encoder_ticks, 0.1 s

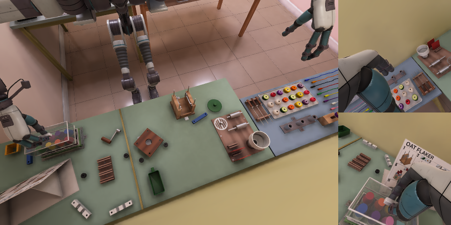R joints 118 91 -84 123 68 -56 39, 636 -452 142, 1 3 -100, 100 2 1, 7, tips 21 43 153, 30 70 155, 6 72 154. L joints 99 100 -46 102 95 -69 6, 599 660 324, 0 0 -100, -100 0 0, 119, tips 22 14 152, 30 -130 154, 6 -130 154. Torso joints 293. Base. Camera 957 14 767, -41 12 -91, 27 96 0
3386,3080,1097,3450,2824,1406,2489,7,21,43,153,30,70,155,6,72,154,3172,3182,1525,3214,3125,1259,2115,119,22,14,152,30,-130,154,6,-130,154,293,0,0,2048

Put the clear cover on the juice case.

3365,3081,1086,3451,2798,1432,2505,0,23,62,147,29,58,151,7,66,152,3172,3182,1525,3214,3126,1260,2114,119,22,14,152,30,-130,154,6,-130,154,293,0,0,2048
